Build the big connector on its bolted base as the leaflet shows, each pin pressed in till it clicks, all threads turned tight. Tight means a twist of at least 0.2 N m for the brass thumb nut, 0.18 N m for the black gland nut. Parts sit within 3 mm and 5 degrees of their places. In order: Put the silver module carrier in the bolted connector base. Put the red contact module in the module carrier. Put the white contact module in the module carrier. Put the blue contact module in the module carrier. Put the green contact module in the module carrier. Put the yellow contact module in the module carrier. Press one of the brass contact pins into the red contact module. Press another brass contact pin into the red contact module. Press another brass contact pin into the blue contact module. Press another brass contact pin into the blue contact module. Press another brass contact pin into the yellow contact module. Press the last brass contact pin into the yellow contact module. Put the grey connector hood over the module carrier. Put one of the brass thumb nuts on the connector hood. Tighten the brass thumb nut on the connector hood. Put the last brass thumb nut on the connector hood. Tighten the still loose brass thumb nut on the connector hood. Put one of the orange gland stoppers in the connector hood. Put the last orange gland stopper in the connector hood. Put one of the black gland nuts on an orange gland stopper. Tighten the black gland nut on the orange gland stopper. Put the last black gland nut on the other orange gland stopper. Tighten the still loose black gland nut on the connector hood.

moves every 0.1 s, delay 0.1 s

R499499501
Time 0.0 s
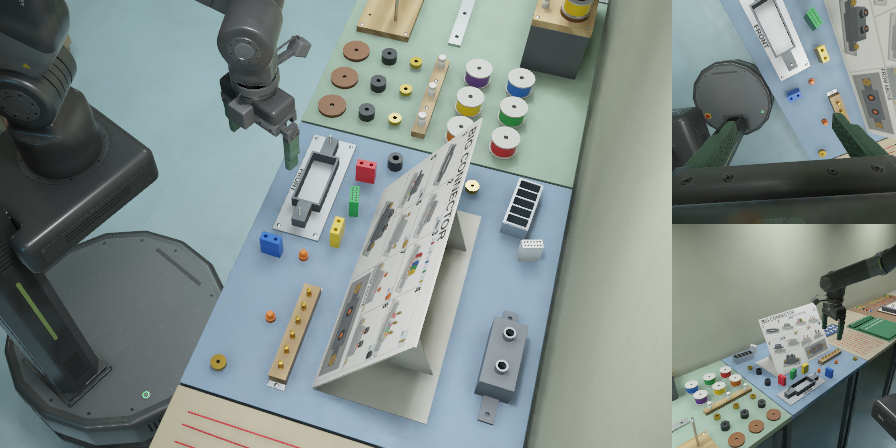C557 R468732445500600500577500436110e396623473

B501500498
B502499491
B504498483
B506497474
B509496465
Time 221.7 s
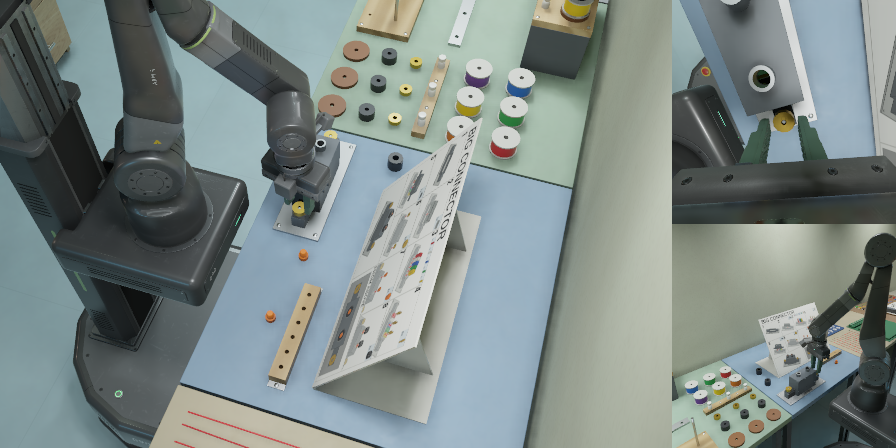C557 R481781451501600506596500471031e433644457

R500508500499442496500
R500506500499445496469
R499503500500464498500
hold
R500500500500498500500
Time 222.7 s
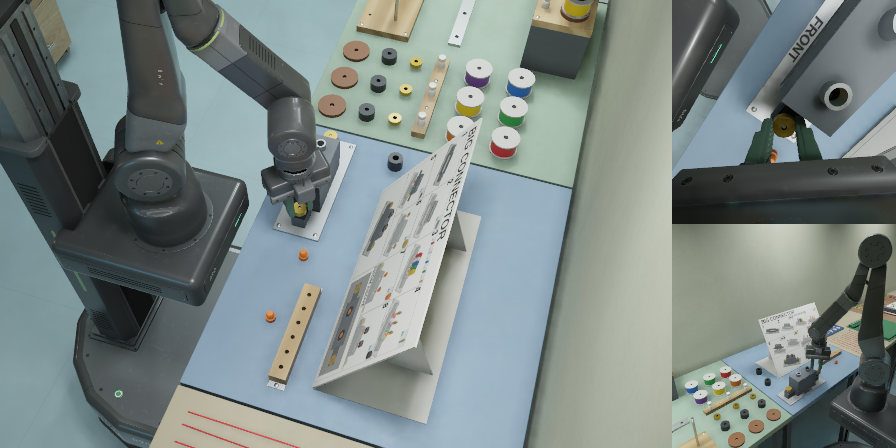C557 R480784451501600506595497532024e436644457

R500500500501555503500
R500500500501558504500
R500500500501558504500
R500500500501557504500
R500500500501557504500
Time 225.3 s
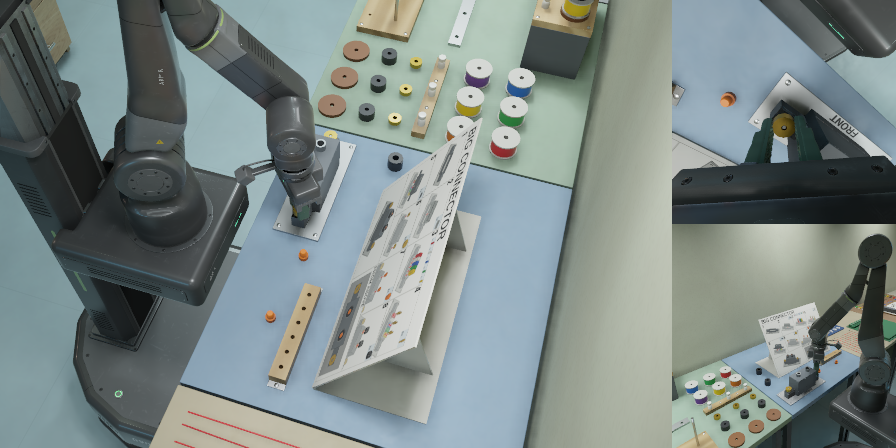C557 R480784451502600505456497590024e437644458

hold
hold
R500500500500500500510
R500500500500500500507
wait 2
R500500500500499500500
R500497500501484499500
R500493500501464498500
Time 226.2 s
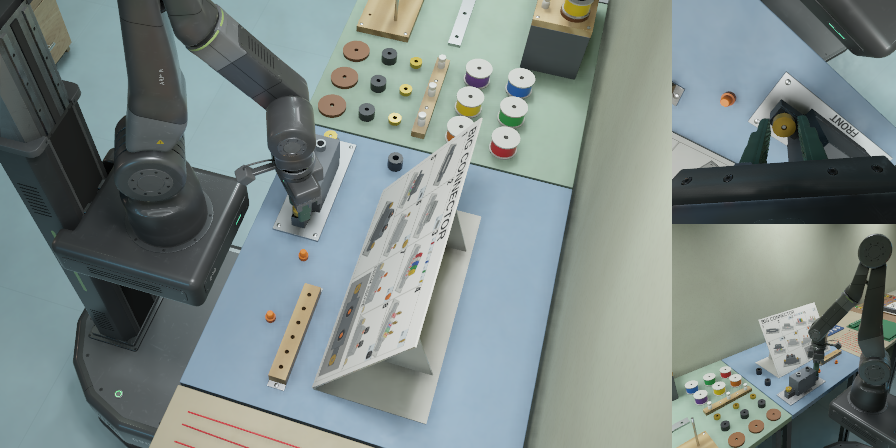C557 R481784451502600505453496588031e436644457

R500491500500452498500
R500492500499449497500
R500495500499448497500
R500498500499447497500
R500500500499447497500
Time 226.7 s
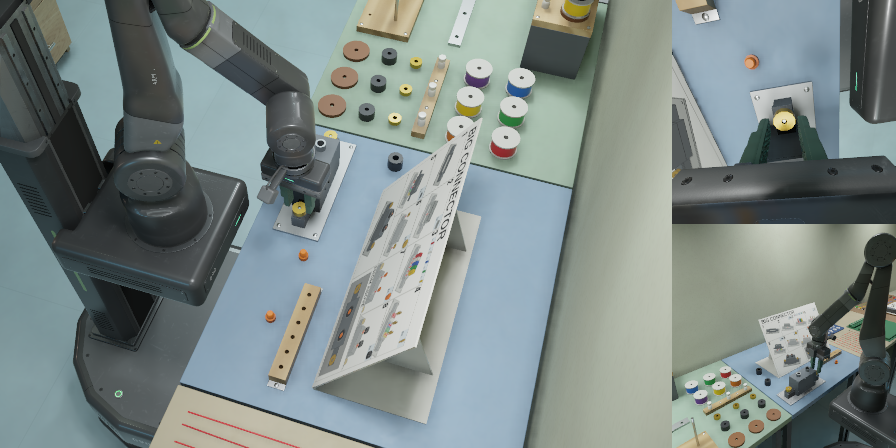C557 R480781451501600506402500519031e432643457

R500500500499447497500
R500500500499448497500
R500500500499448497500
R500500500499447497500
R500500500499447497500
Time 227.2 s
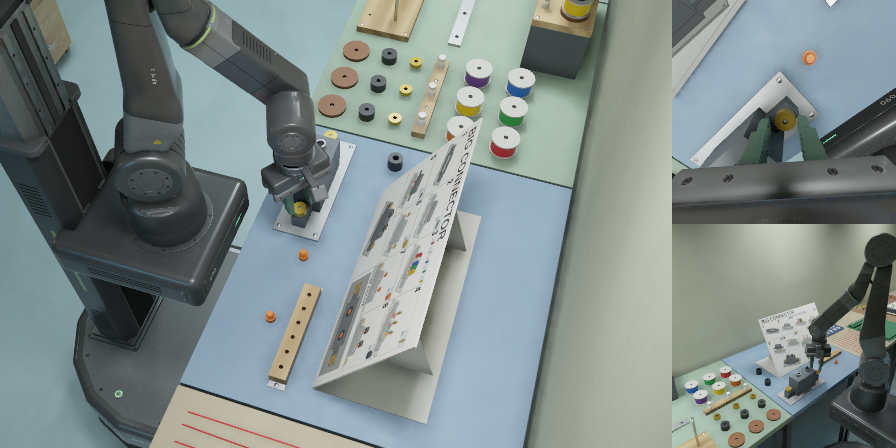C557 R481781451502600506430505429031e432643457

R500500500499448497500
R499500500499448497500
R499500500499447497500
R500500499499447497500
R500502499499461498500
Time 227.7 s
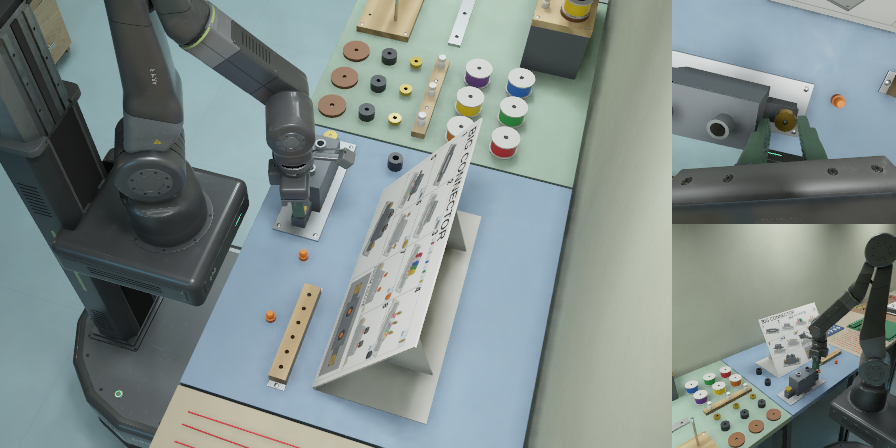C557 R480781451502600506511505401031e432643457

R500506500500482499500
R500508500
R500507500500500500469
hold
R500501500
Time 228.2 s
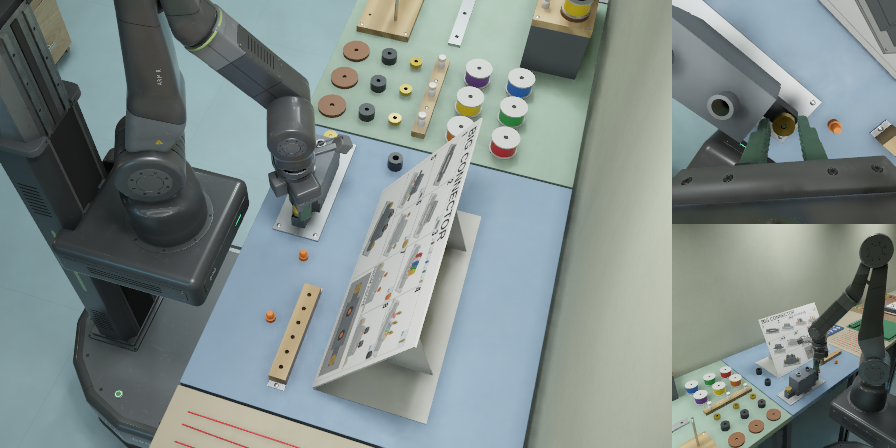C557 R481784451502600506545505411031e436644457

hold
hold
hold
hold
R500500500500514501500
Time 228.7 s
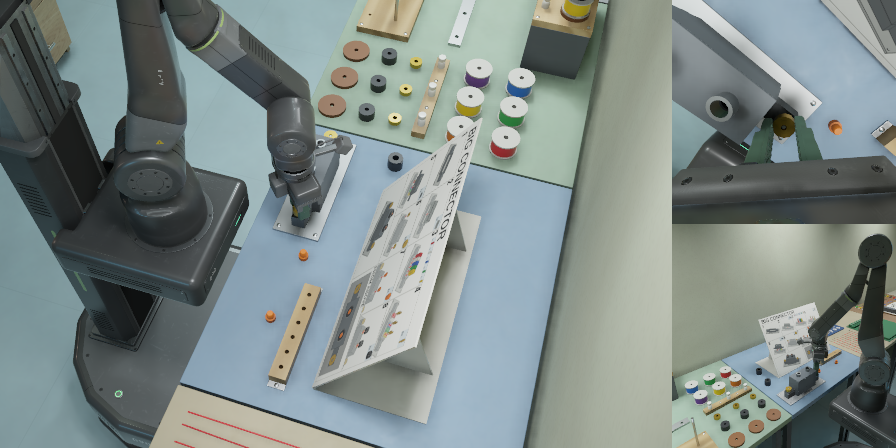C557 R481784451502600506545504411024e436644457

R500500500501535502500
R500500500501548503500
R500500500502552504500
R500500500502544503500
R500500500501530502500
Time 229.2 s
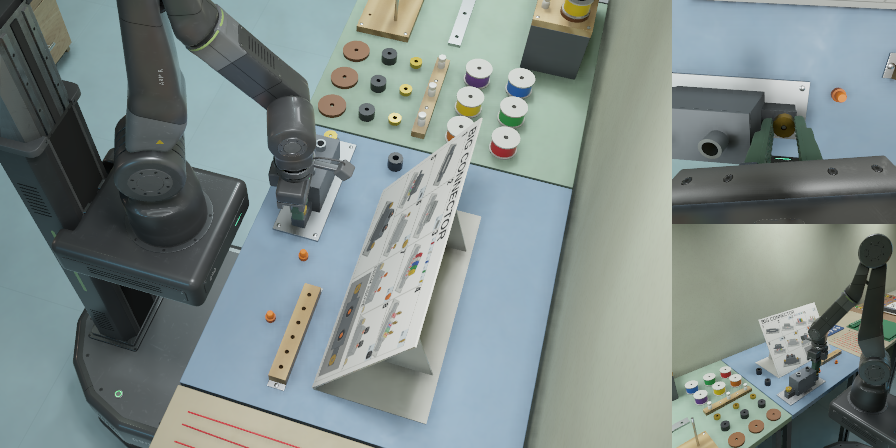C557 R481784451501600505470505405024e436644458

R500500500501521501500
R500500500501518501500
R500500501501517501500
R500500501501517501500
R500500501501526501500
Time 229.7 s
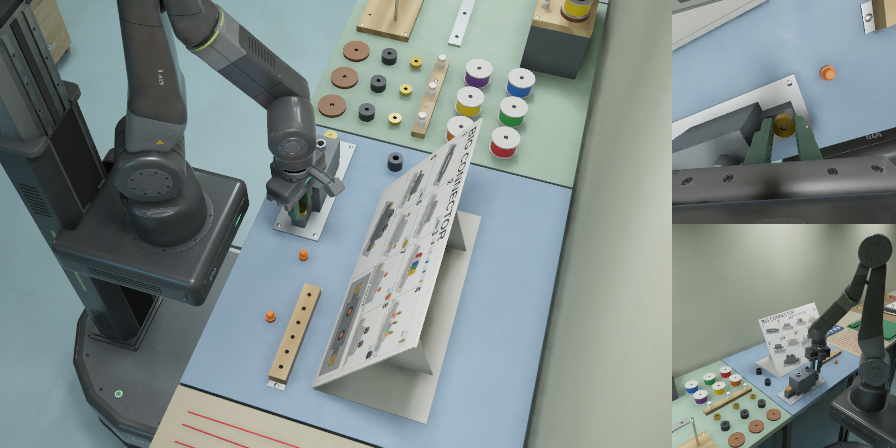C557 R481784451501600505438505421024e437644458

R500500501502541502500
R500500501502550503500
R500500501502552503500
R500500501501553503500
R500500501501554503500
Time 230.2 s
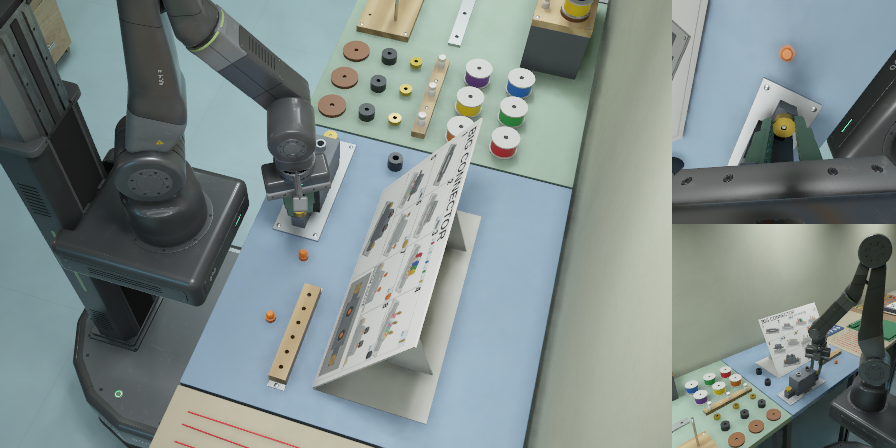C557 R480784451501600505400502496024e437644458

R500500500500482499500
hold
hold
hold
hold
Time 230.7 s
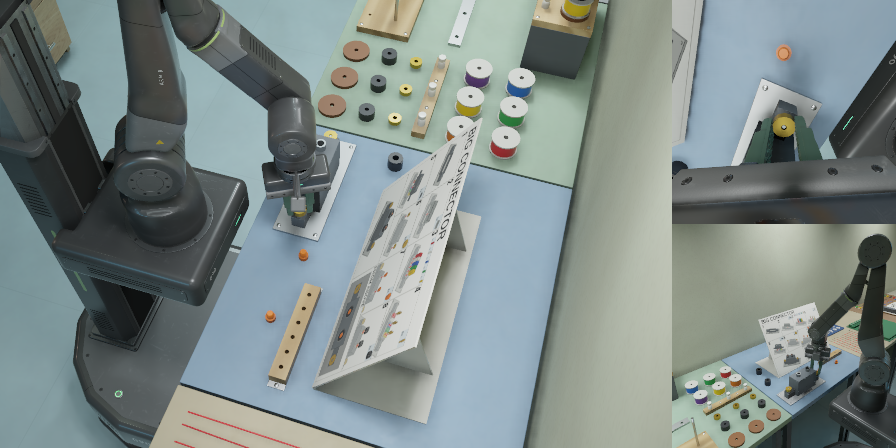C557 R480784451501600506402502481024e437644457

R500500500500510500500
R500500500500520501500
R500500500500516500500
R500500500500507500500
hold
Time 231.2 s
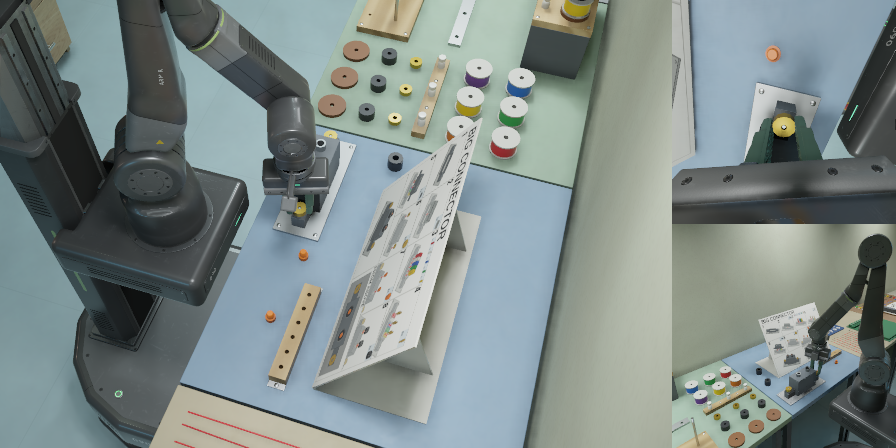C557 R480784451501600505400501498024e437644458

hold
R500500500500502500510
R500500500500502500506
hold
hold
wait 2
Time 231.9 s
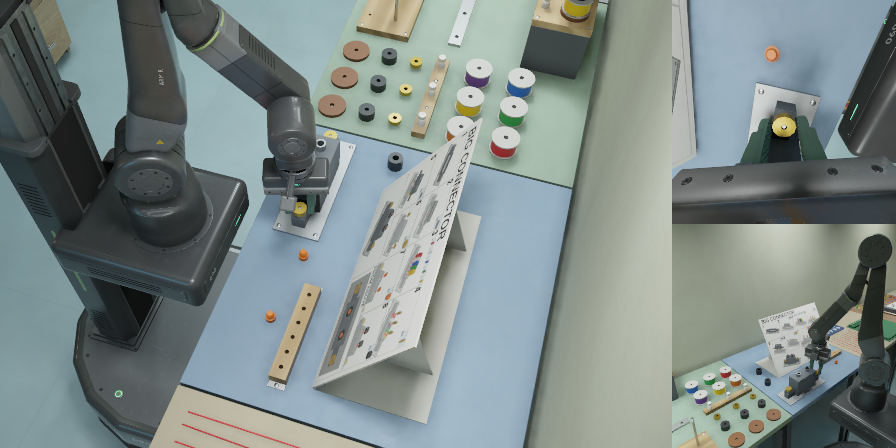C557 R480784451501600505400501499030e437644458

R500493498502499500500
R500482497505497500500
R501479491509492501500
R502484483515486503500
R504490477519483503500
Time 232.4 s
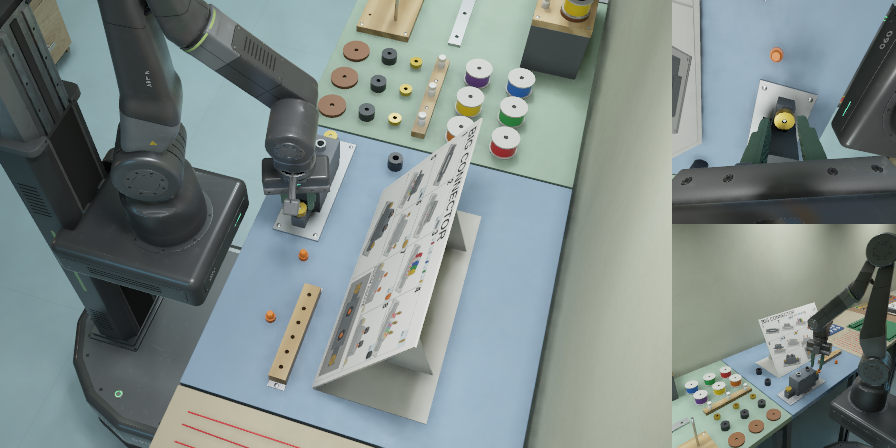C557 R481778448499599515400501491030e430643455

R504499472522480505500
R503510467524477507500
R503518470521480507500
R501520481515486506500
R499515493507491504500
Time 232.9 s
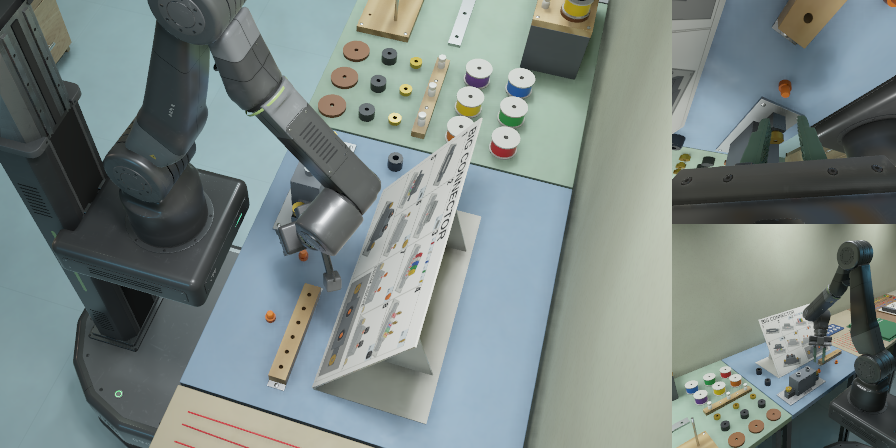C557 R483781433478585549409501458030e456651439

hold
R499501501500499500500
hold
hold
R499504500
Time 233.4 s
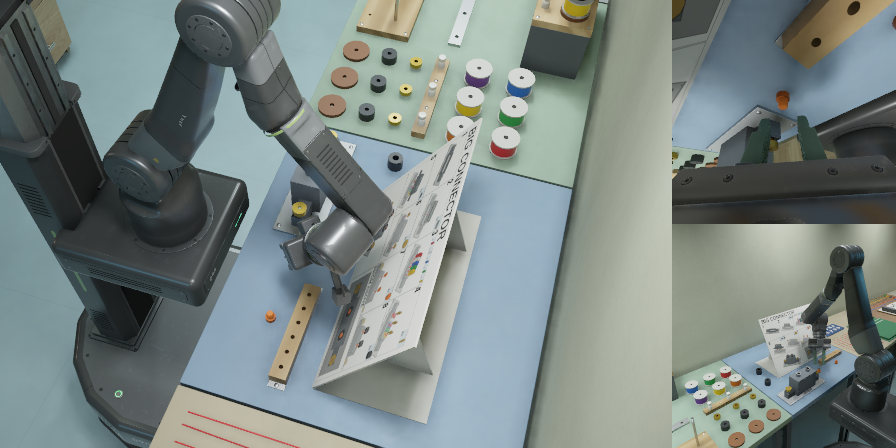C557 R483784432473582551412500453030e464655434

R499511500499501500500
R499516501
R499517501
R499513500
hold
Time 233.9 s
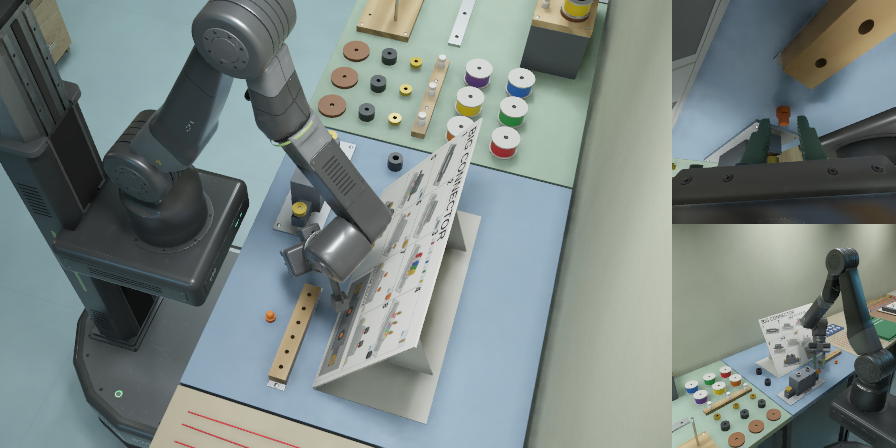C557 R482791432473582550411500454030e470659431

hold
R499499501500500500470
hold
hold
hold
hold
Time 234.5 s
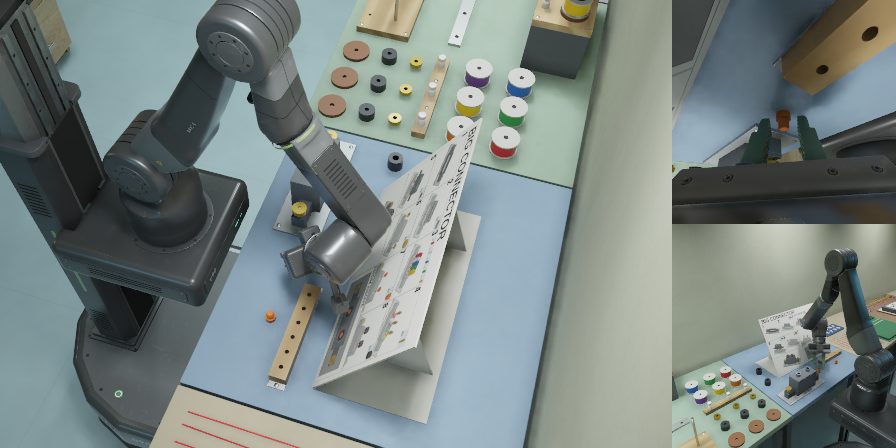C557 R482791432473582551411500454013e470659431

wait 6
R499500501
hold
hold
R499499500499499499500
R497493498496494497500
R495487496491488494500
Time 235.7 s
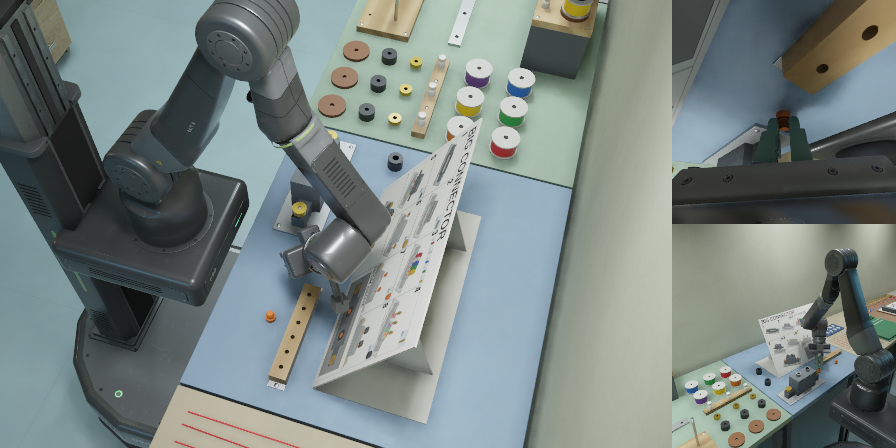C557 R482791432473584548413500450011e469658433

R493486493485480489500
R491489489481473485500
R489492487480470481500
R488494487482470478500
R487496486485470476500
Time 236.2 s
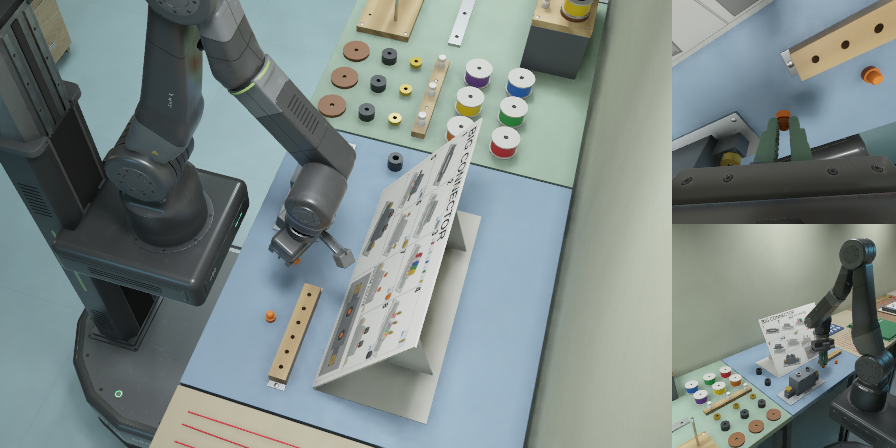C557 R477785426488599508446501416011e447647447

R487498487488471476500
R489500490492477480500
R492500494495483485500
R495501495497486488500
R495501495498487489500
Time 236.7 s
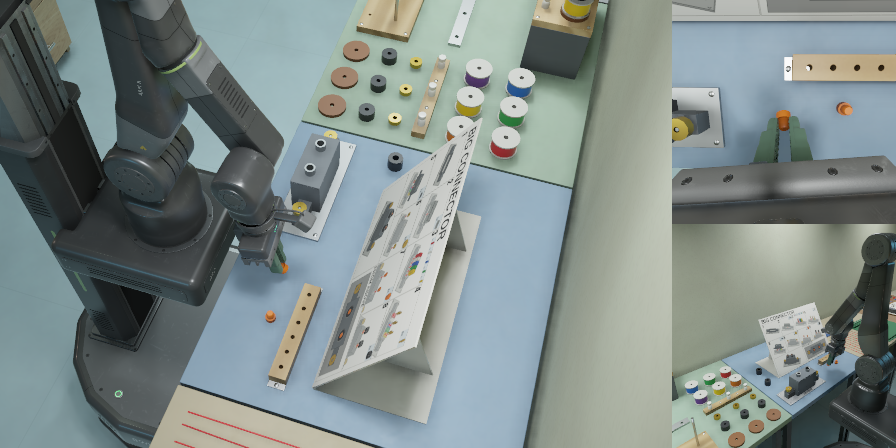C557 R472785421522597497484500401011e432643450

R494501496499488489500
R495501497499488490500
R496502498500488491500
R497502499501488491500
R498502499500488490500
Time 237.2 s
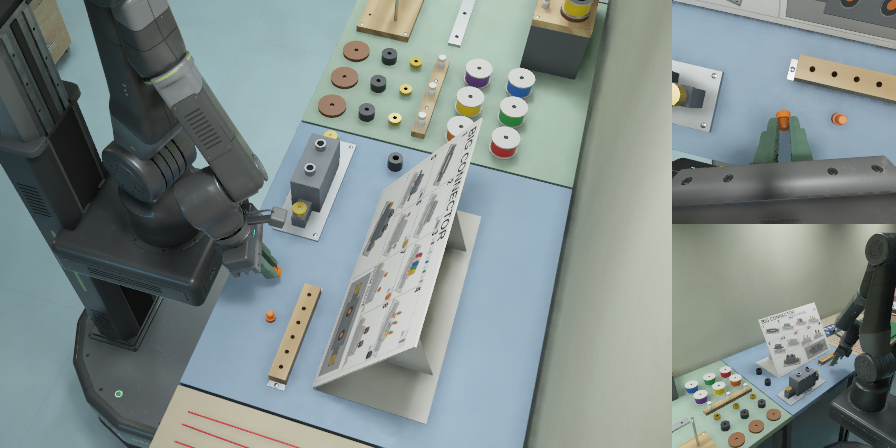C557 R469786420540591503505501400011e430644445

R497502499500488489500
R497503499502485487500
R497504500504482485500
R497506500504481484500
R497507501504483485500
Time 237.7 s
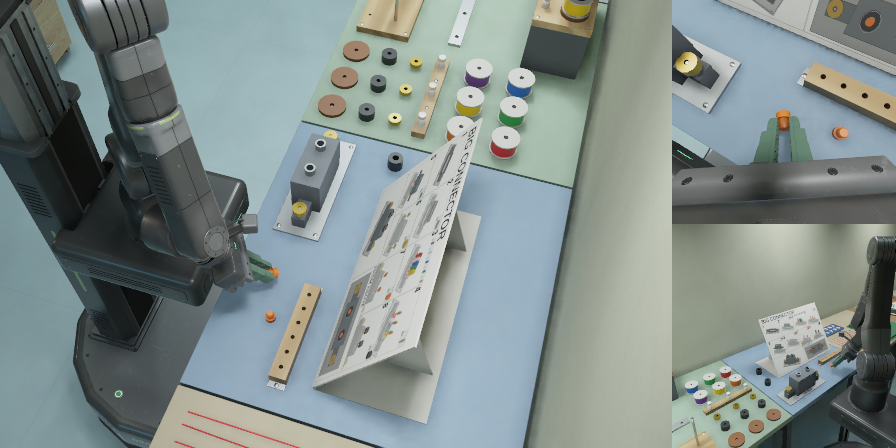C557 R468788419559578521533501406011e434649422

R497508501504486487500
R498508502503491492500
R499508501501496497500
R500505502
R500502501
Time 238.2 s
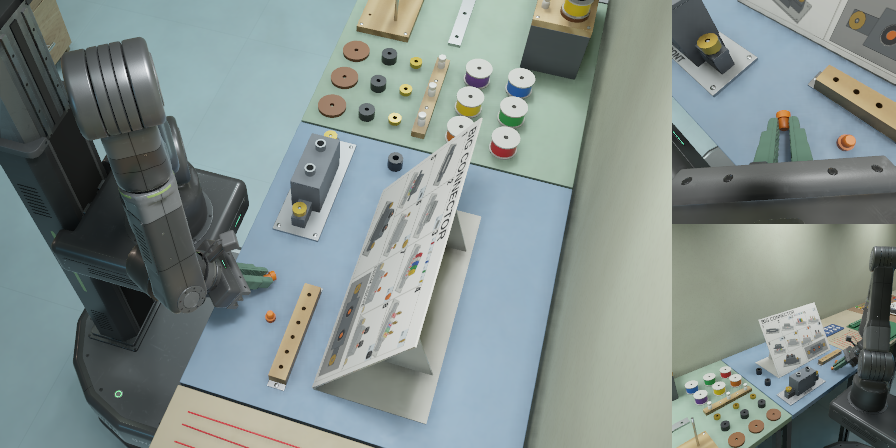C557 R467792419564569533546500411011e435657403

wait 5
R501500501
hold
hold
hold
R500500501500499500519
hold
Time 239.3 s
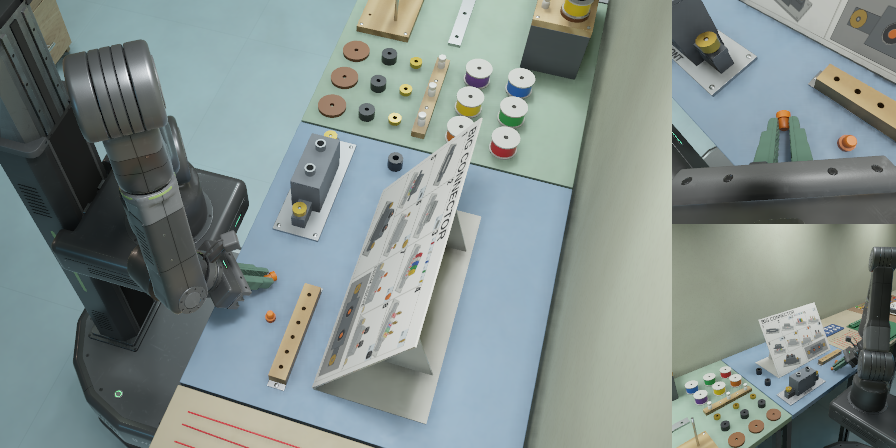C557 R467792419564569533546500411011e435657403

R500500501500500500500
hold
hold
hold
hold
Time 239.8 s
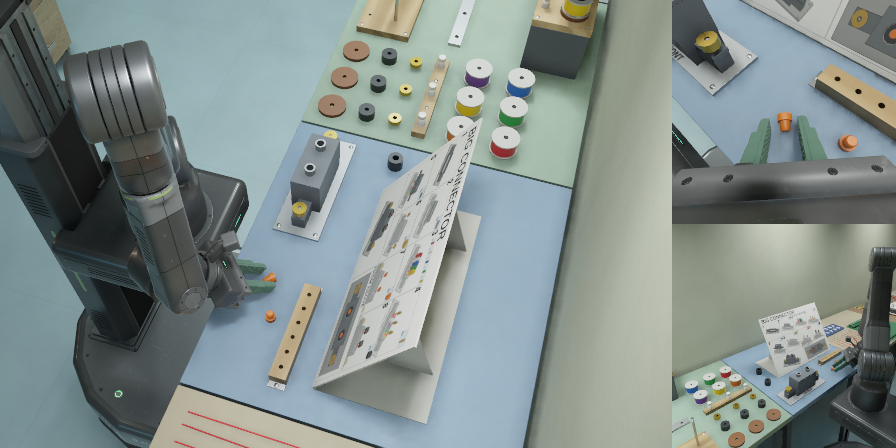C557 R467792419564569533546500411030e436657403

hold
R501499501495500509500
R501499501491500518500
R501499503489500521500
R500499501489500521500
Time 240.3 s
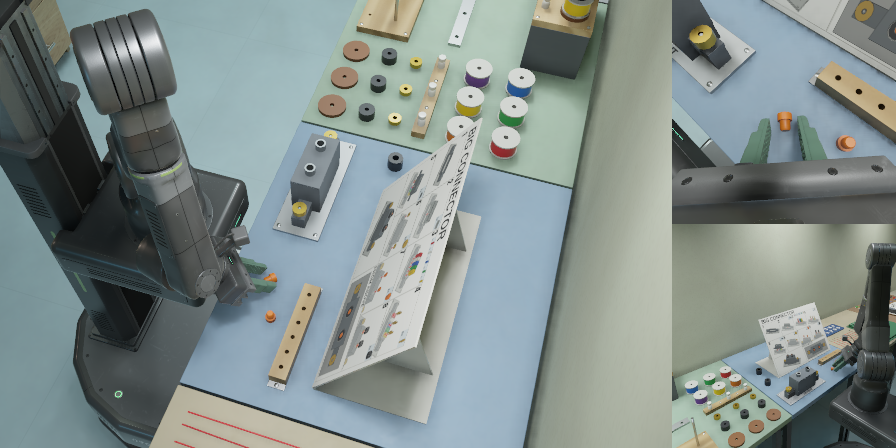C557 R467792420551582527547500412030e439650421

R500499499489501521500
R500499500490501520500
R501499500490501519500
R501499500490501519500
R502499500490501519500
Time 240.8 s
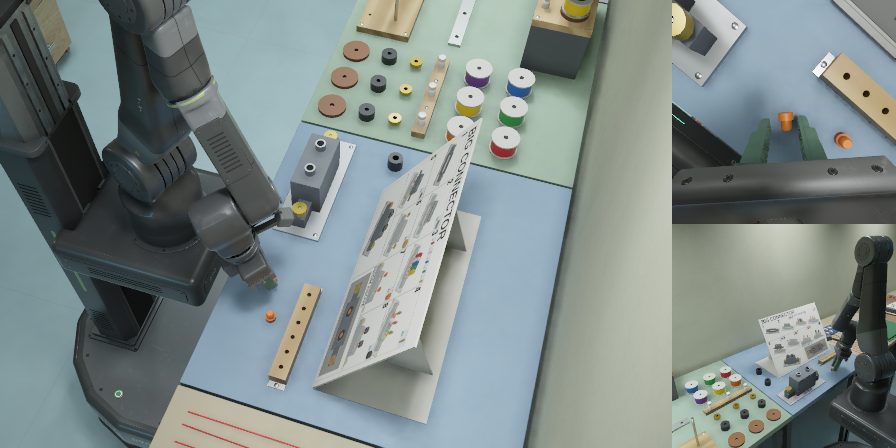C557 R468792420517598509547500411030e442646442

R501500500489501522500
R501501500488501525500
R501501499486501527500
R500501499483501531500
R501501499482501534500
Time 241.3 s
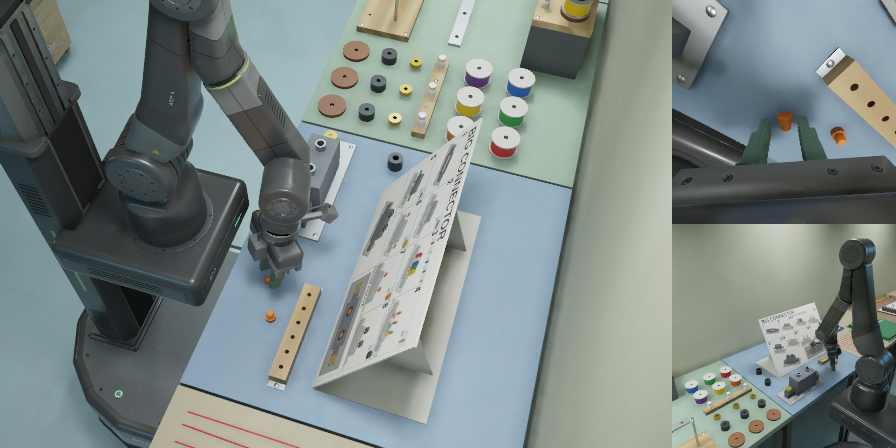C557 R468792420478597490546501411030e455649447

R501501500482501535500
R500501500484501533500
R500501500487500527500
R500501500491500519500
R499500500495500510500
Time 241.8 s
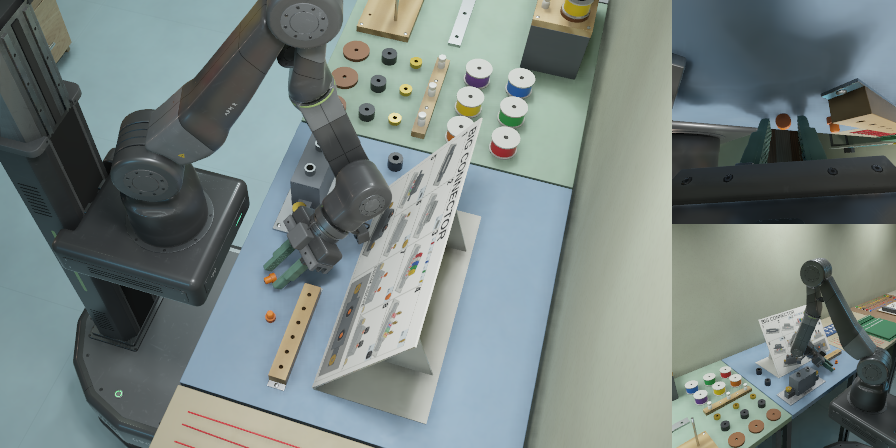C557 R469792420427558463545500411030e492672456

hold
hold
hold
hold
R498500499
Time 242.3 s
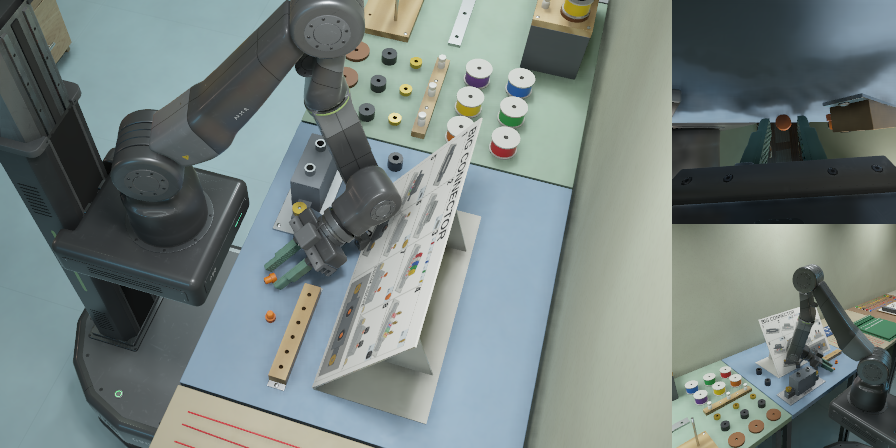C557 R469792420424553462545500411030e494673457

hold
hold
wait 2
R499500501500499500470
hold
hold
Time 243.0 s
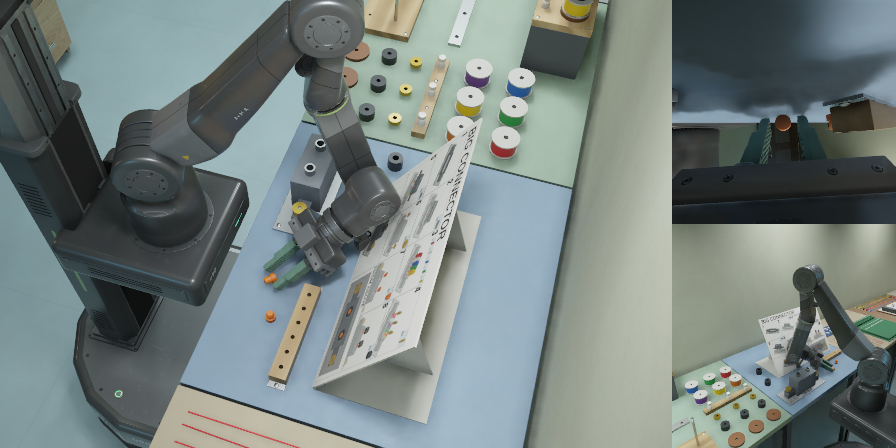C557 R469793420425553461546500411030e494673457

hold
hold
hold
hold
hold
R502487506503498494500
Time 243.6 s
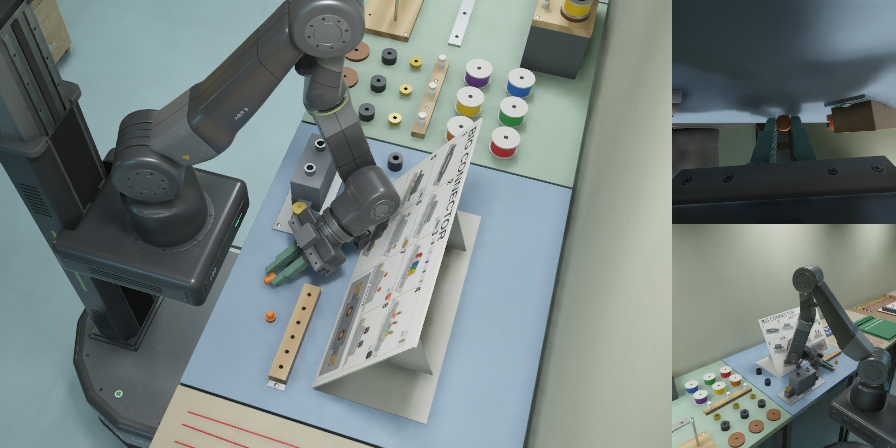C557 R469793420425553461546500411016e494673457

R505475513507495487500
R508467524512492479500
R513465534516491474500
R516464543519489471500
R518465549522489471500
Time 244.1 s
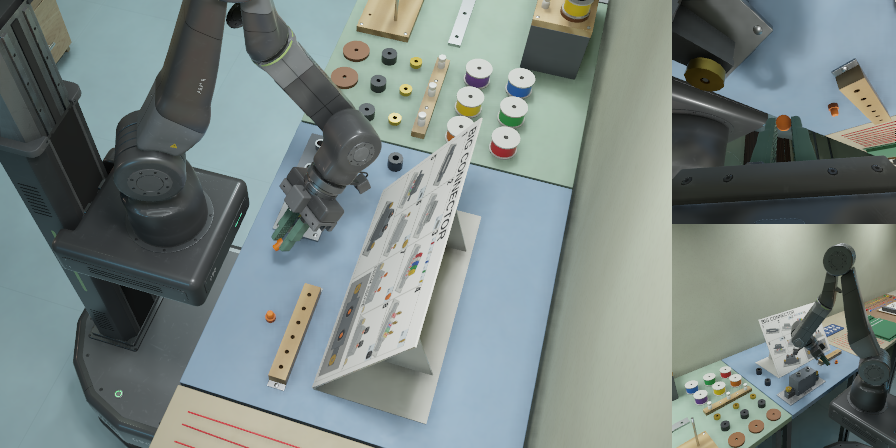C557 R475776434458585469559499419016e452648461

R520467555524488471500
R522470559526488471500
R521475560528487472500
R520482558530487473500
R516491550530488476500
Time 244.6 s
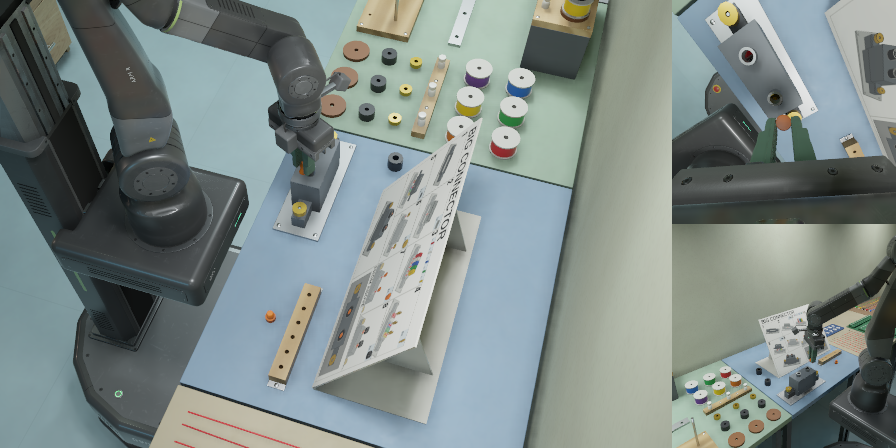C557 R485762465510599512576500435016e409643452

R513500538527490480500
R511506528523492483500
R508511517515494489500
R504512509509497494500
R502508503
